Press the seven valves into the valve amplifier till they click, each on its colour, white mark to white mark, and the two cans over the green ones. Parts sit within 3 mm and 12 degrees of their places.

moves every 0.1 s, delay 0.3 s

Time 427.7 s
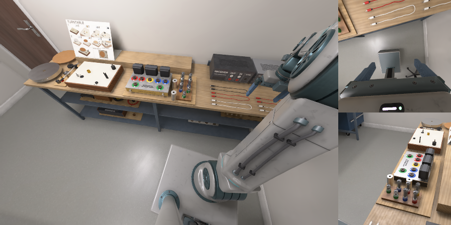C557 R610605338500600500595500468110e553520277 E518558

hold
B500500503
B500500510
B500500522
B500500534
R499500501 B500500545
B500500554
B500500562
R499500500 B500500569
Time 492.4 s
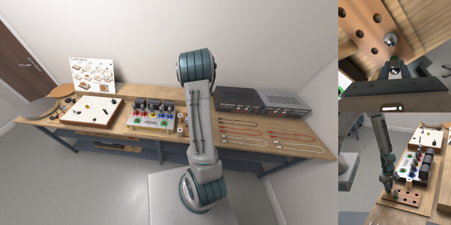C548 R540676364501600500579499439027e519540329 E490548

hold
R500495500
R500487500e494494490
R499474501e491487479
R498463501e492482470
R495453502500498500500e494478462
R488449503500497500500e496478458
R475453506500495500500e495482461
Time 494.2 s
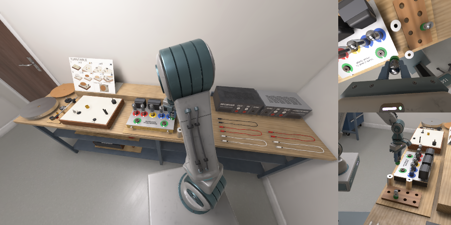C548 R503641372501600500590499456027e506528303 E490548

R443506512500491500500
R444507513500491500500
R444508513500492501500
R444510512500493501500
R446511512500493500500
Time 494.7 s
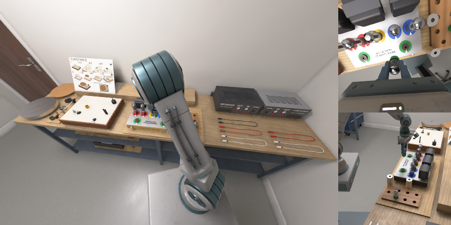C548 R474642378501600500596499472027e493536308 E490548

R454511510500495500500
R463511508501496501500
R475509506
R485507503500498501500
R493505501
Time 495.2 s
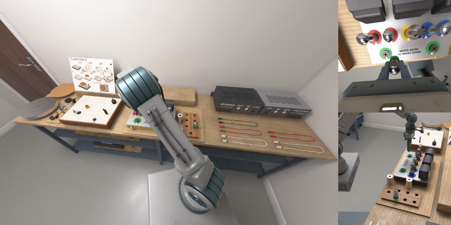C548 R447647384501600499599499484027e479548315 E490548

R498502501500500500500
hold
hold
R501506499
R501512499
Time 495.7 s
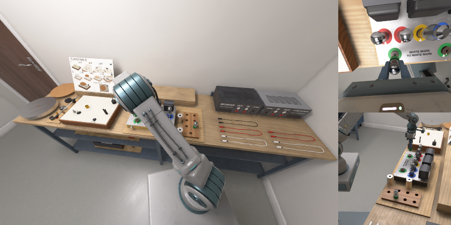C548 R439651386500600500599500486027e475553317 E490548

R501517498
R501518499
R501516499
R501513500
R500509500
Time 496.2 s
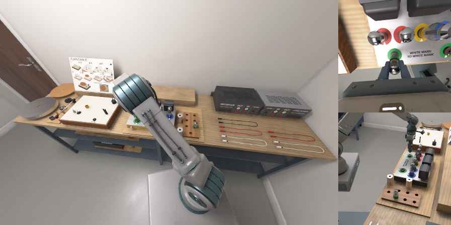C548 R439655386500600500599500486027e474554318 E490548

R500507500
hold
hold
hold
R501503500
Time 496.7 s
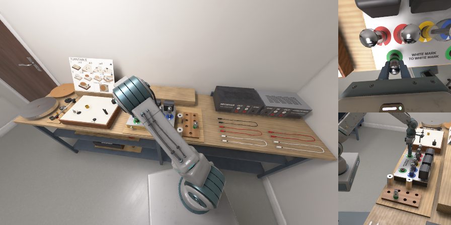C548 R439661386500600500599500486027e473556320 E490548

R501507500
R501510500
R501510500
R501512500
R501515500
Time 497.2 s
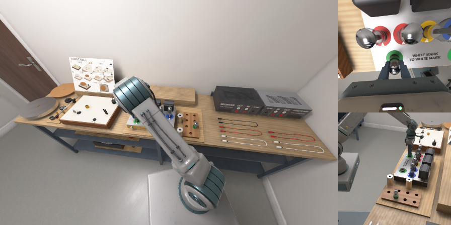C548 R439663386500600500599500486027e473557320 E490548

R501516500500500499500
hold
R502510500
R502504500
R502501500
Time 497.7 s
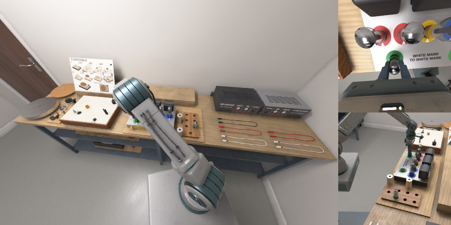C547 R438663386500600501599500486027e472558321 E490548

R502499500
R502498500
hold
hold
R501499500500500500500
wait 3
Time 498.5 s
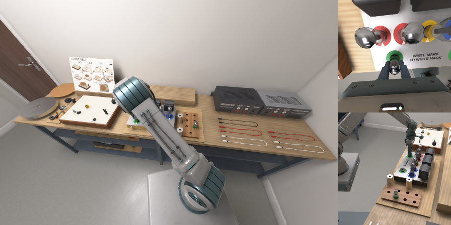C548 R439663385500600501599500486027e473557320 E490548

R500500500
hold
hold
hold
R501500500500500500517
hold
R502499501
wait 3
R500491500
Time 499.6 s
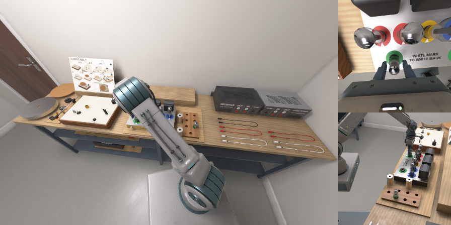C548 R439663386500600501599500486044e473557320 E490548

R500481500
R502471500
R507468499
R523473498500499500500
R540482497500498500500
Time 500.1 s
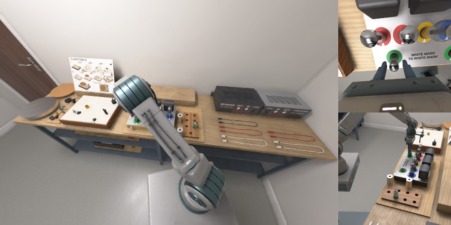C548 R439658386500600501599500486044e474555319 E490548

R553490497500497500500
R556494496499497499500
R557498495499497499500
R557500496500496500500
R558501496500496500500
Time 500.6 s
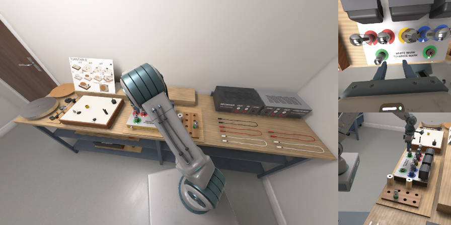C548 R456648385500600501599500490044e483545315 E490548

R558501496500496499500
R557503496500496499500e522490499
R557504496500496500500e521492500
R557504496500496500500e522493502
R557505496500495500500
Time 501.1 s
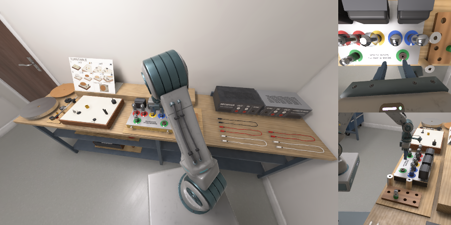C548 R485648382500600501600500496044e498537314 E490548

R557506496500495499500
R557507496500496499500
R556508496499496499500
R556510496500496500500
R555512496500497500500
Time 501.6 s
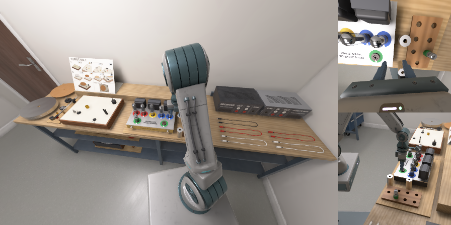C548 R514651380500600501600500505044e509533316 E490548

R552513495500498500500
R544514496500498499500
R535514497500498499500
R523513499
R513511499
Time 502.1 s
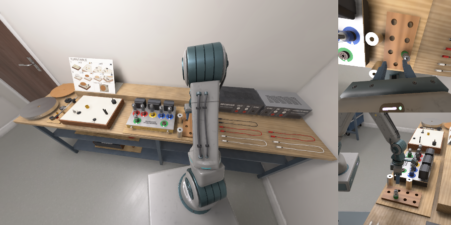C548 R541657378500600500599500510044e522534321 E490548

hold
R501502500
R500500500
hold
R500501500
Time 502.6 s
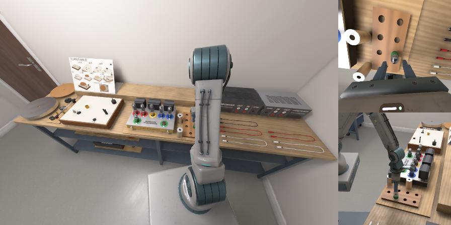C548 R550662377501600500599499512044e527536326 E490548

R500509500500499500500
R501518500
R501527500499499500500
R500530500
R500525500
R500516500
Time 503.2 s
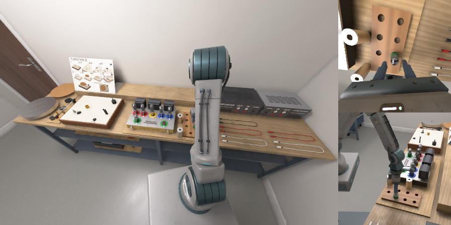C548 R550666377501600500599499512044e528538328 E490548

R500507499
R500503499
hold
R500500500500499500472
hold
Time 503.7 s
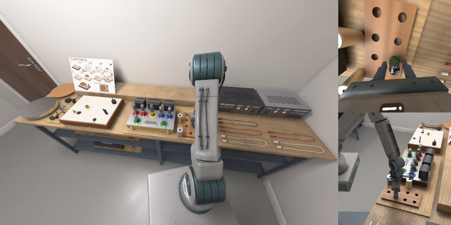C548 R550676377501600500599499513044e529544335 E490548

hold
hold
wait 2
R500494500
R500488500e495494492
R500477500e493488485
